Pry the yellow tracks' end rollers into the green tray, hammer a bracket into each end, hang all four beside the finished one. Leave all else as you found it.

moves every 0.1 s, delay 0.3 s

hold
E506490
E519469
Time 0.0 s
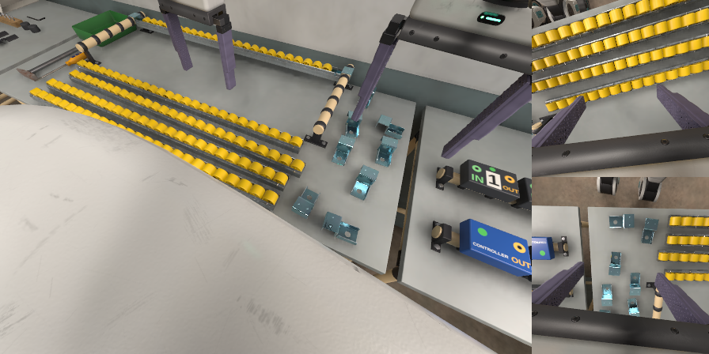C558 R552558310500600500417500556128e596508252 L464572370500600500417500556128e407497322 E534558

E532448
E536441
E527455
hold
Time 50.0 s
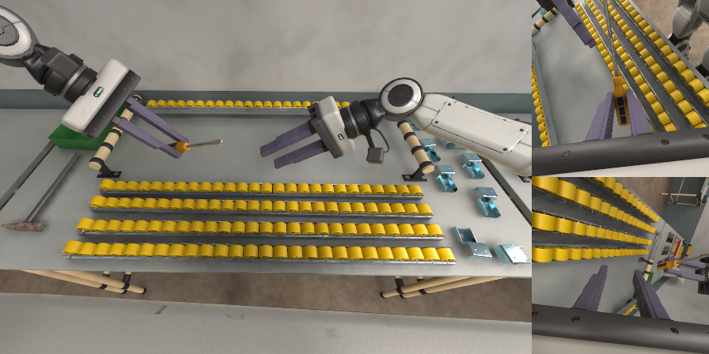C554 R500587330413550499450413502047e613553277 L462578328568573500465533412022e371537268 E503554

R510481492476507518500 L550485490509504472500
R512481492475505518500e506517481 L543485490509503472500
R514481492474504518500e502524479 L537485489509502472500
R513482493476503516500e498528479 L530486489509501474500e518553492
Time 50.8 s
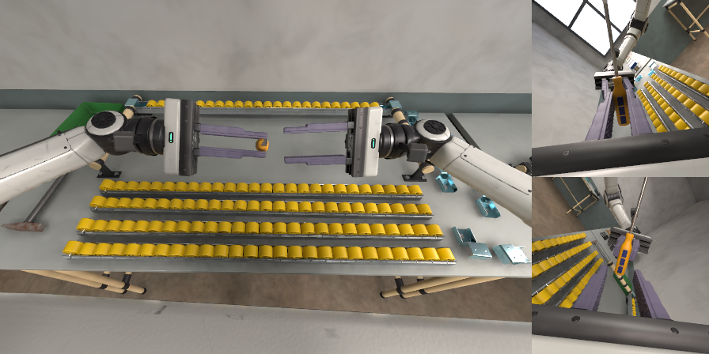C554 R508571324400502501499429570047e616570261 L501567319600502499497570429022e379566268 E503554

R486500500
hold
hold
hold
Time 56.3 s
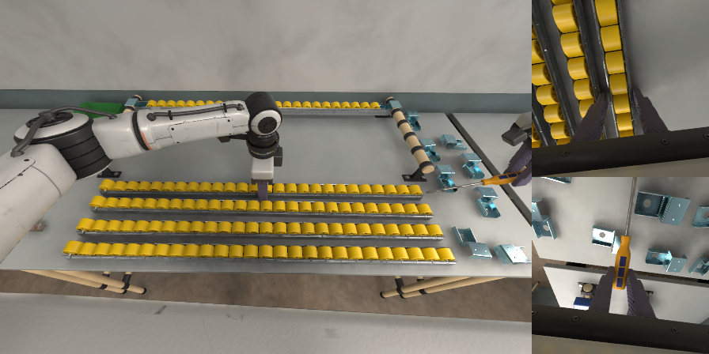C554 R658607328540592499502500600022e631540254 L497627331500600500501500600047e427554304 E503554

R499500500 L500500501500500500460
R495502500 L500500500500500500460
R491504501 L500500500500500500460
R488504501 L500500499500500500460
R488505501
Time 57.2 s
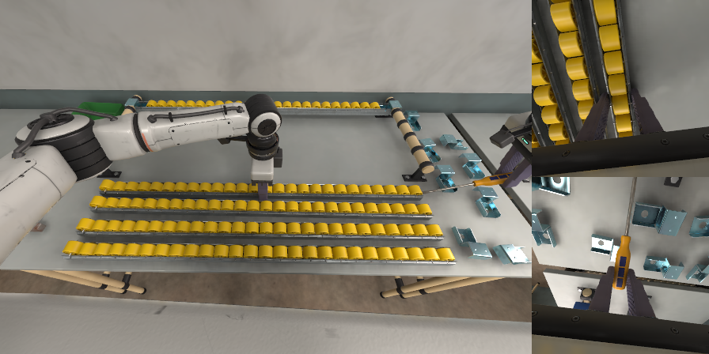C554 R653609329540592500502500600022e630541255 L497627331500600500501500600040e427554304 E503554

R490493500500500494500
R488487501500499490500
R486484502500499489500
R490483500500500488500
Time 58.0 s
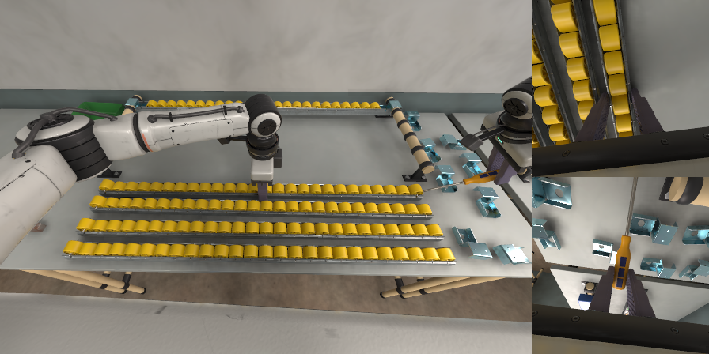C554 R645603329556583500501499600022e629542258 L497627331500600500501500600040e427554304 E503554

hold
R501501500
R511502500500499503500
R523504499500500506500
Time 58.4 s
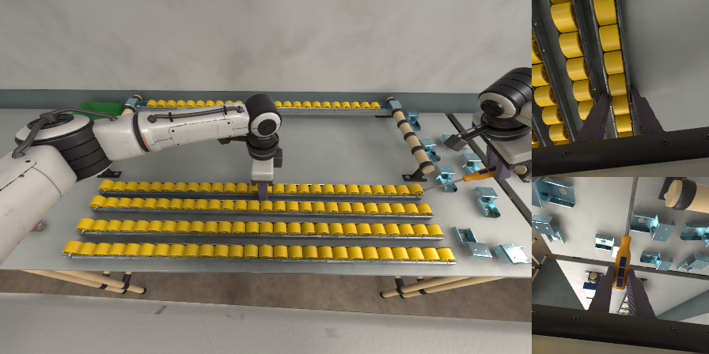C554 R642600329562578499502499600022e628542260 L497627331500600500501500600040e427554304 E503554

R529504499500500508500
R527502500500500508500
R517500500500500505500
hold
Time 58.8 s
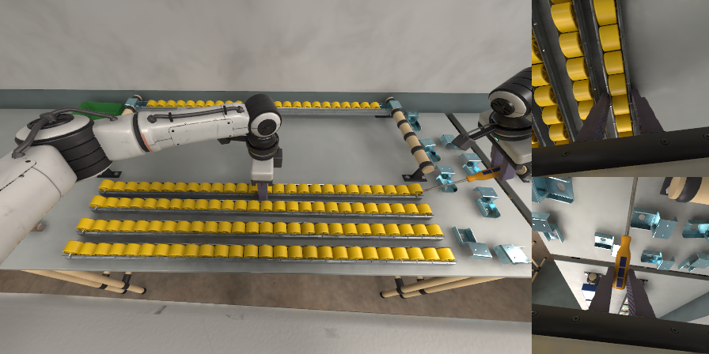C554 R648601329558582499502500600022e629541257 L497627331500600500501500600040e427554304 E503554

hold
hold
L501500500500500500510
L501500500500500500507
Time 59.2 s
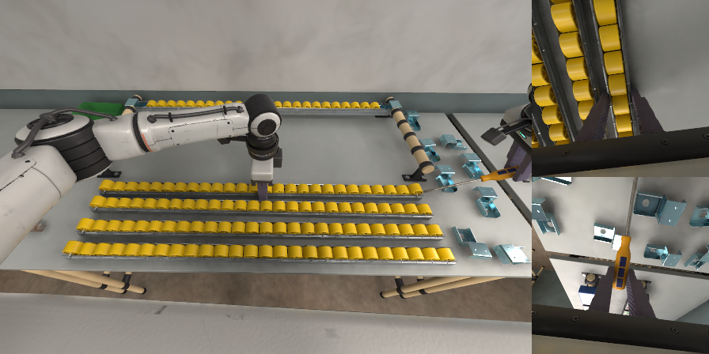C554 R654601329552585499502500600022e630541255 L497627331500600500501500600040e427554304 E503554

hold
hold
hold
hold
R500500498500500501500 L499497500e499495501
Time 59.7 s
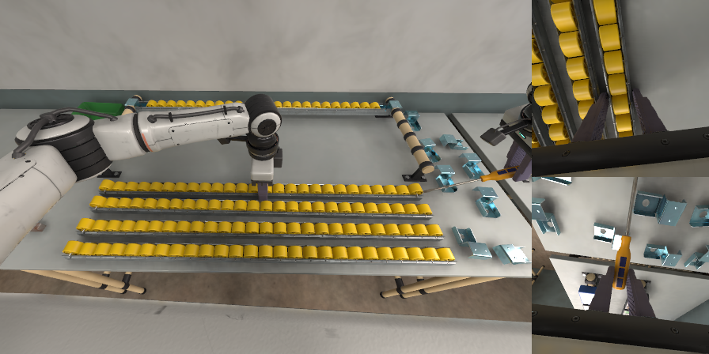C554 R654602329553585499502500600022e630541255 L497627331500600500501500600049e427554304 E503554

R503505485500500504500 L499482501e498488503
R506511471501500507500 L499467497e496483504
R508514464501501509500 L500472477
R506512466500501509500 L500488460500501500500
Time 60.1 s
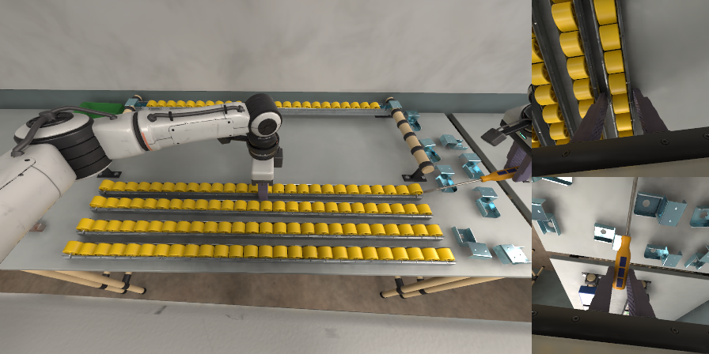C554 R655603326551586499502500600022e631540253 L497624331500600500501500600047e427552305 E503554

R503507479500500506500 L500506466499501500500
L500518482
L500525493
L500525498
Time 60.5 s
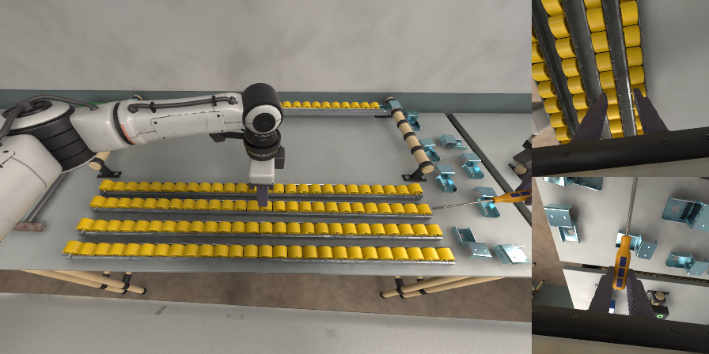C554 R657607314541591500502499600022e635537239 L497618319500600501502499600047e423550305 E503554

L500516499
hold
hold
R500500500
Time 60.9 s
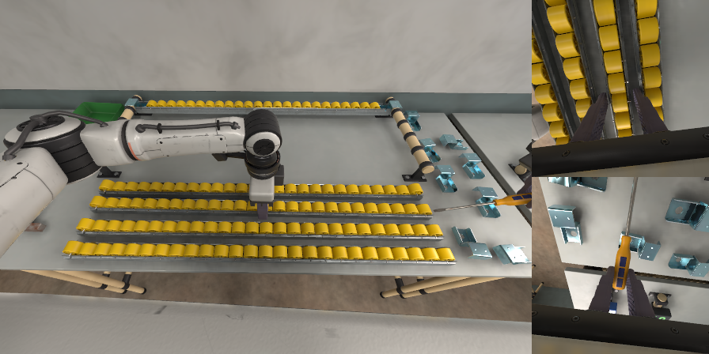C554 R657607313540592500502499600022e635537239 L497627317500600499502501600047e423555304 E503554

R499501500 L499499500500500500460
R492503500499500500500 L499500500500500500460
R484506500499499500500 L500500500500500500460
R486508501
R491509501
R491506500 L500500501500500500461
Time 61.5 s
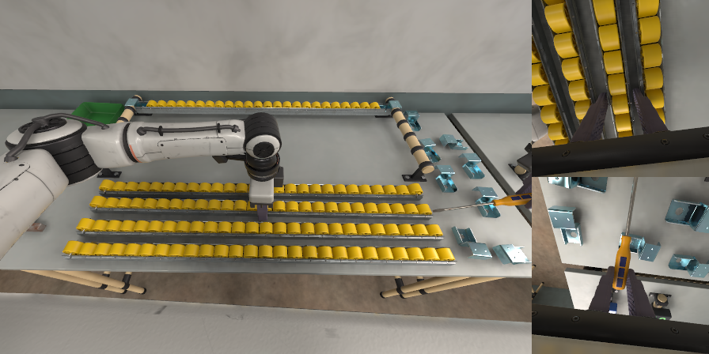C554 R655608313540592499502500600022e635538240 L497627317500600500502500600047e423555303 E503554

R489501500
R489492500500500495500
R487487501500499492500
R486484502500499490500e498498510
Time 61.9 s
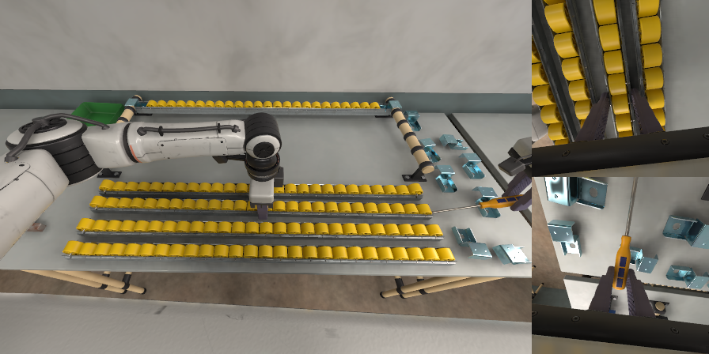C554 R650611314541591499502500600022e635539241 L497627317500600499502501600040e423555304 E503554

R491483501499500488500
R490483501499500488500
R490485500500500490500
R492491500500500494500
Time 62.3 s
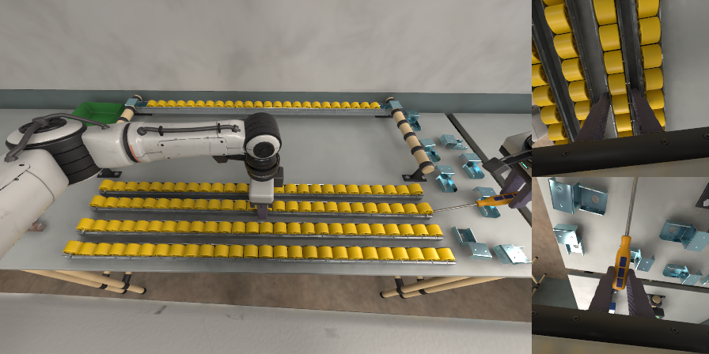C554 R646605314552585500501500600022e634539244 L497627317500600499502501600040e423555304 E503554

R495497500
hold
R501500500
R512502499500500503500
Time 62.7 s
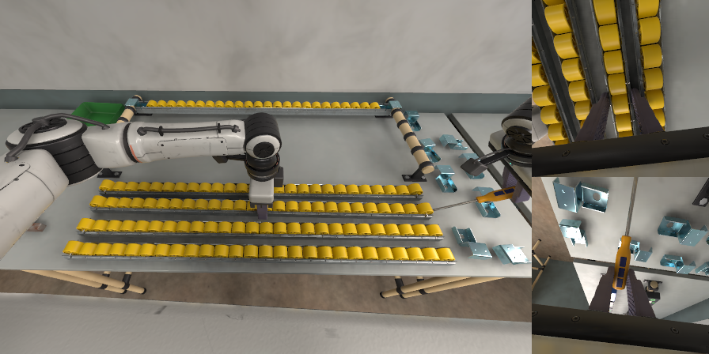C554 R642600314562578499501500600022e633540248 L497627317500600499502501600040e423555304 E503554

R523504499500500506500
R528504500500500508500
R527502500500500508500
R517500500501500505500
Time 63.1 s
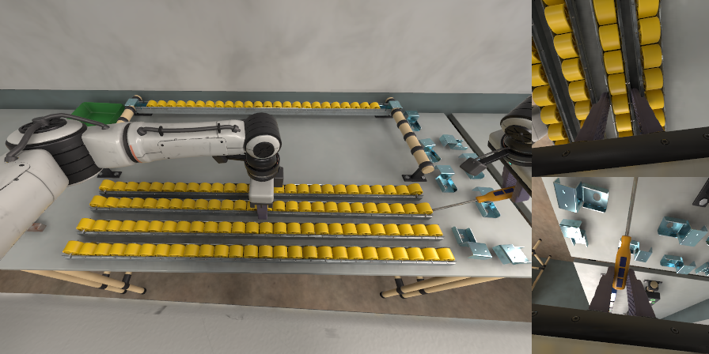C554 R645601314560580499501500600022e634539245 L497627317500600499502501600040e423555303 E503554

hold
L501500500
hold
L501500500500500500510
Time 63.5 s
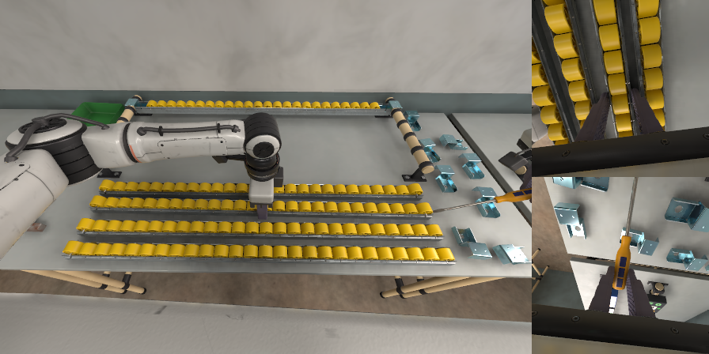C554 R654602314552585499501500600022e635537241 L497627317500600499502501600040e423555304 E503554

L501500500500500500507
hold
hold
R501501498500500501500 L500497500
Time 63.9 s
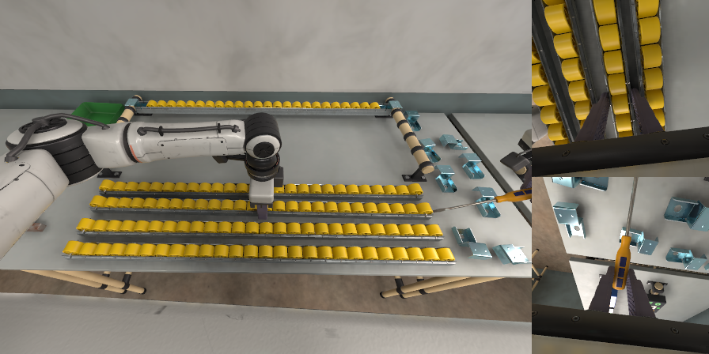C554 R654602314553585499501500600022e635537241 L497627317500600499502501600041e423555303 E503554

R503505486500500504500 L499484500
R505511473500500507500 L499472498
R506513467500499509500 L499474486
R505513470500499509500 L500484473500499500500
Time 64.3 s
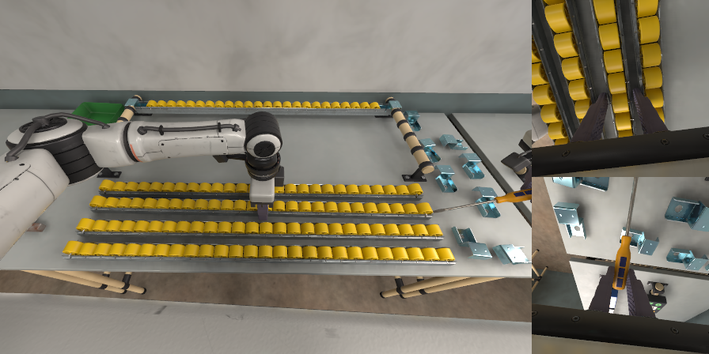C554 R654603311551586499501500600022e635536238 L497624317500600499502501600047e423554304 E503554

R503508482500500506500 L500495465e497499500
L500504465
L499513478
R500499500 L500519492
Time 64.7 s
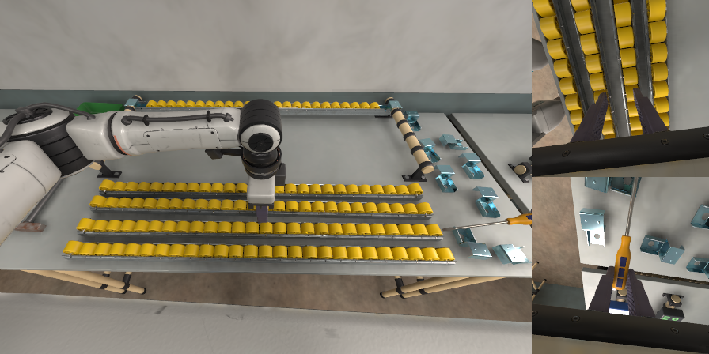C554 R657608300540591500500500600022e637532226 L497616307500600500501500600047e422551304 E503554

L500522499
L500521500
L500513500
L500504500
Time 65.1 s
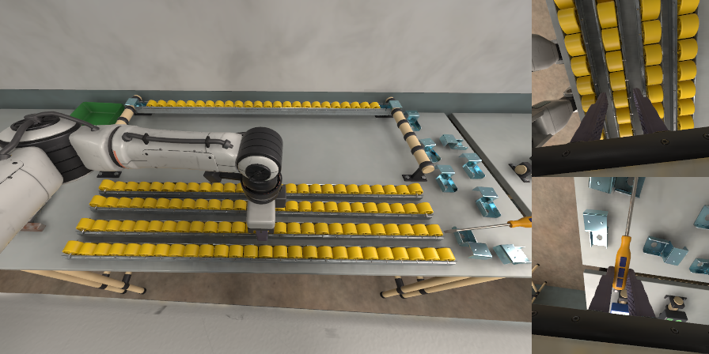C554 R657607299540592500501500600022e637532226 L497623302500600500501500600047e422555303 E503554

hold
hold
R492503500 L500500500500500500460
R485506501 L500500500500500500460
R487508500 L500500500500500500460
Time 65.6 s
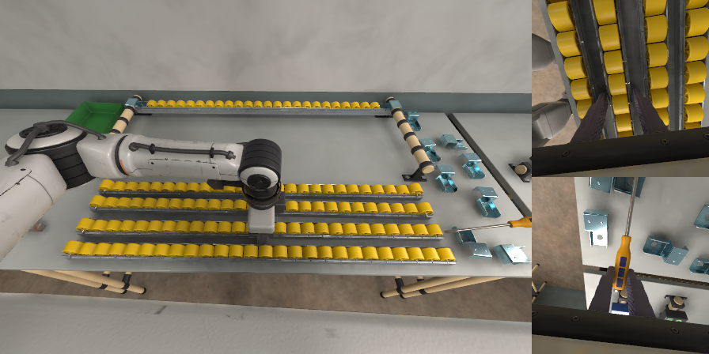C554 R657607299540592500501500600022e637532226 L497627301500600500501500600047e422557303 E503554

R492509500
R491506500
R489500500500500500500 L500499500500500500490
R489492500500500495500 L500499500500500500490
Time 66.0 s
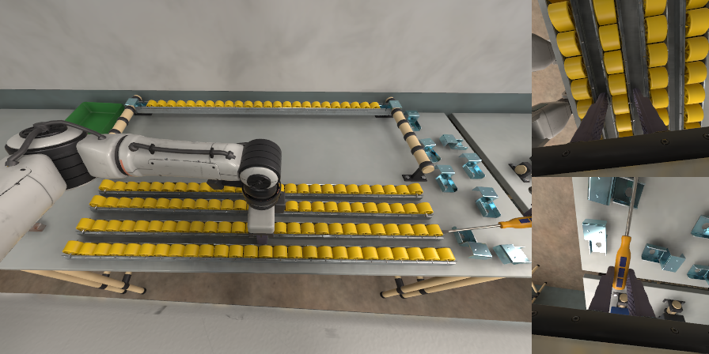C554 R652610299541591500501500600022e637533227 L497627301500600500501500600039e422557303 E503554

R487486501500499492500 L501499500500500500490
R487484501500499490500
R491483501500500489500
R491483500499500489500
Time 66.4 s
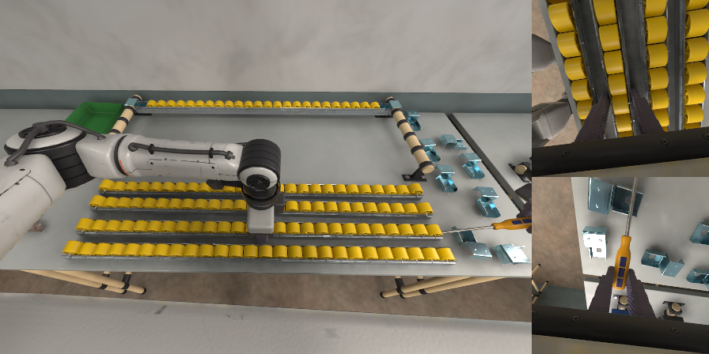C554 R648609300545589500500500600022e637534229 L496627301500600500501500600040e422557303 E503554

R490484500499500489500
R492491500500500493500
R495498500
hold
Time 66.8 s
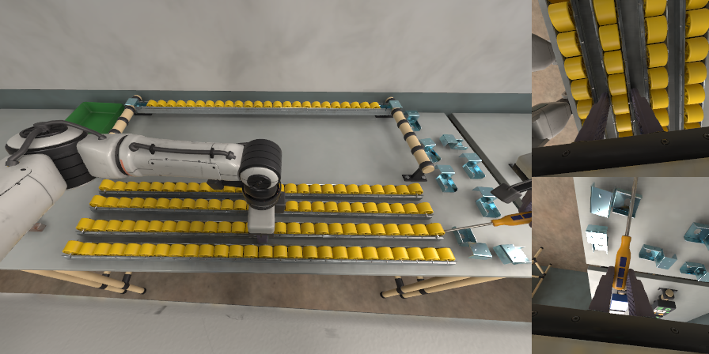C554 R644601300559581500500500600022e636536234 L497627301499600500501500600040e422557303 E503554

R501501500
R511502500500500503500
R522504500500500506500
R528503499500500508500
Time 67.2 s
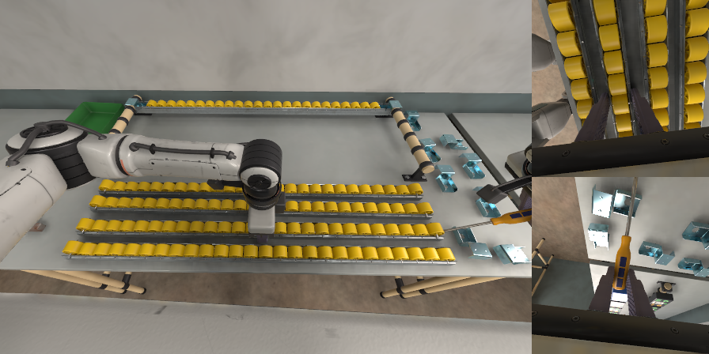C554 R642600300562578500500500600022e636536235 L497627301499600500501500600040e422557303 E503554

R527501500500500508500
R517499500501500505500
hold
R500499500500500500500
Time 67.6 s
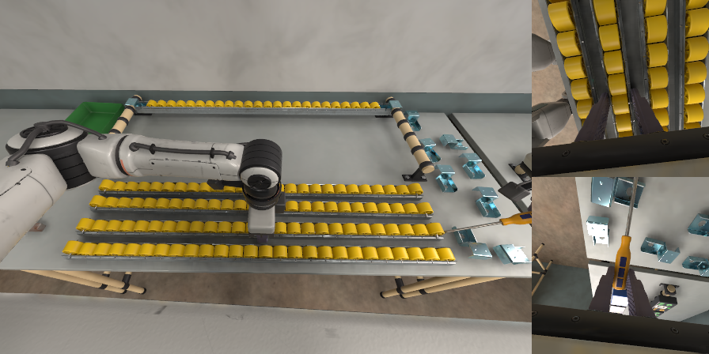C554 R651601300555583499500501600022e637533229 L497627301500600500501500600040e422557303 E503554

hold
R500500500
L500499500500500499510
L500499500500500499507
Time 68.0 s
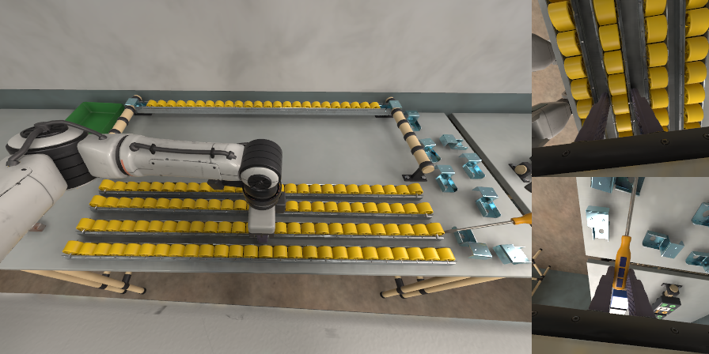C554 R654601300552585500500500600022e637533228 L497627301500600500501500600040e422557303 E503554

hold
hold
hold
hold
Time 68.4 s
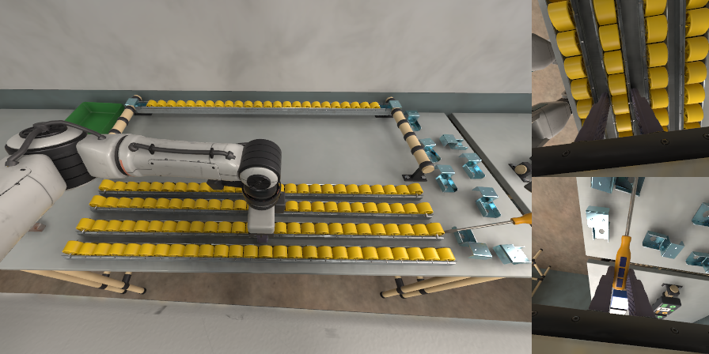C554 R654601300552585500500500600022e637533228 L497627301500600500501500600040e422557303 E503554

R499498498500500499500 L499498500
R495486487500500494500 L500482500
R489475474500500489500 L500466496500500501500
R486478467500500487500 L500472476
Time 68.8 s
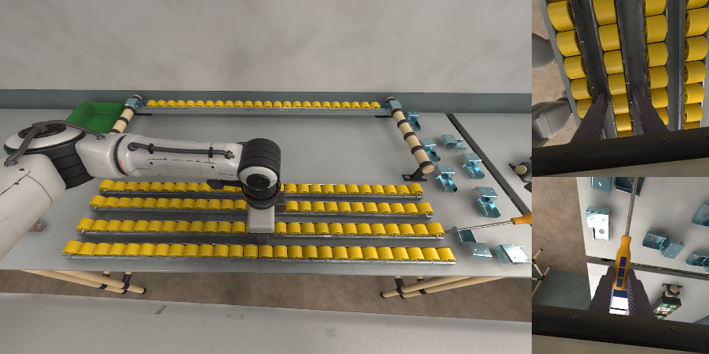C554 R654601299553585500500500600022e637533228 L497626301500600500501500600047e421556303 E503554

R487490467499500487500 L499490458500500500500
R492497479499501492500 L499507464
L500518480
L500524492
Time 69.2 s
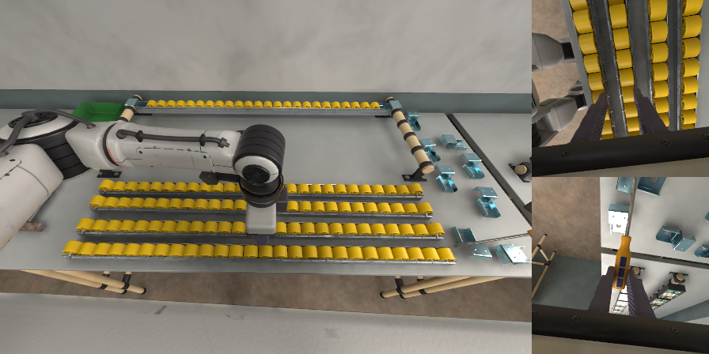C554 R649593287567574500500500600022e637529221 L497616292500600500501500600047e423554304 E503554

R500501501500500500500 L500525498
L500516500
hold
hold
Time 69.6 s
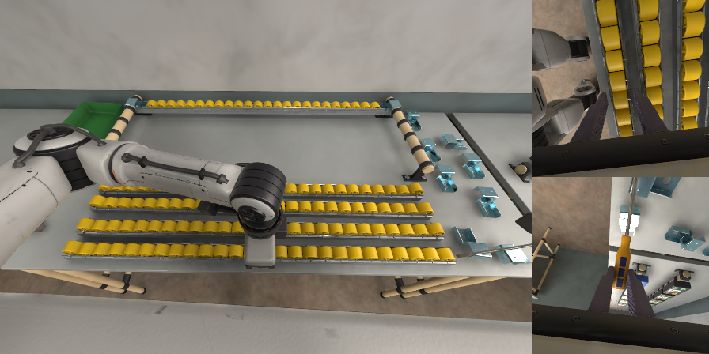C554 R648593285569572499501500600022e637529221 L497625287500600500501500600047e423559302 E503554

hold
R492502500 L500500500500500500460
R486505501 L500500500500500500460
R487508501 L500500500500500500460
R491509500
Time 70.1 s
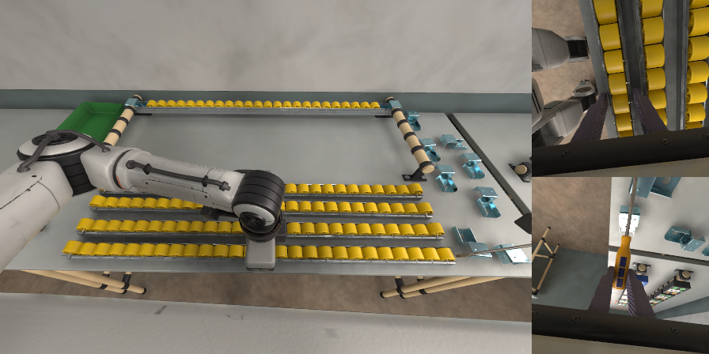C554 R648593285569572499501500600022e637530221 L497627287500600500501500600047e423560302 E503554

R493506500 L500500500500500500490
R494501500 L500500500500500500490
R494498500500500499500 L500500500500500500490
R492497501500499498500
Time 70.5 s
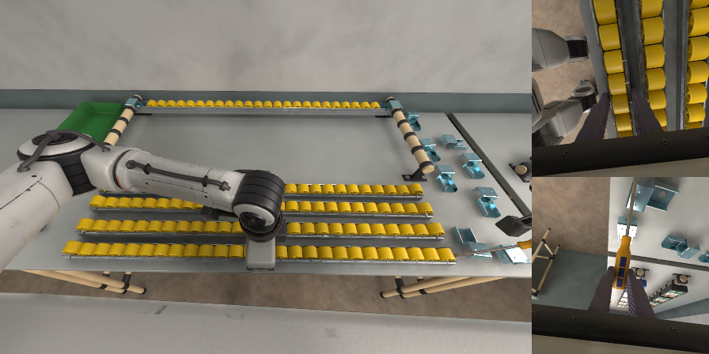C554 R643597285569572499500500600022e637532225 L497627287500600500501500600040e423560302 E503554

R492497501500499498500
R492497500500500498500
R492497500500500498500
R491498501499500498500
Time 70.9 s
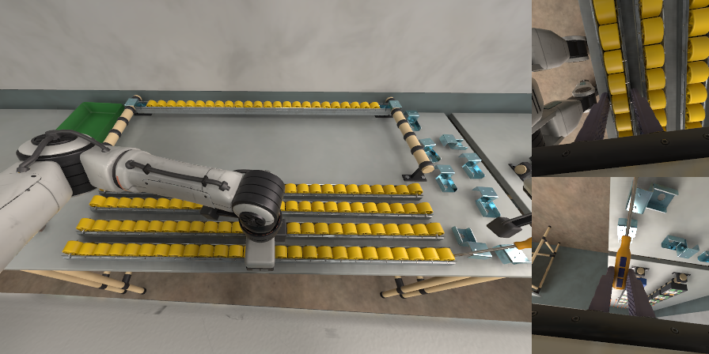C554 R641595285572569500500500600022e637533227 L497627287500600500501500600040e423560302 E503554

R492500501
R493502500
R494503500
R496504501
